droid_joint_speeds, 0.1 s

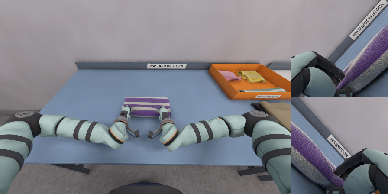R joints 72 46 -88 125 31 -116 144, 507 -89 825, 53 -1 -85, 85 -2 53, 16, tips 13 24 105, 18 52 106, 3 53 106. L joints 72 49 -87 125 27 -109 138, 513 94 827, 53 -1 -85, -85 2 -53, 13, tips 13 -25 104, 17 -51 106, 3 -51 106. Torso joints 179. Base. Head 0 34. Camera 190 0 1296, 69 0 -72, 0 -100 0

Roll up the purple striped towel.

[-0.08, -0.03, 0.04, 0.07, 0.02, -0.14, 0.02, 0.84, 0.000, 0.000, 0.000, 0.000, 0.000, 0.000, 0.000, 0.000, 0.000, -0.08, 0.01, 0.02, 0.09, -0.01, -0.11, 0.02, 0.86, 0.000, 0.000, 0.000, 0.000, 0.000, 0.000, 0.000, 0.000, 0.000, 0.000, 0.040, 0.005, -0.01, 0.00, 0.00]
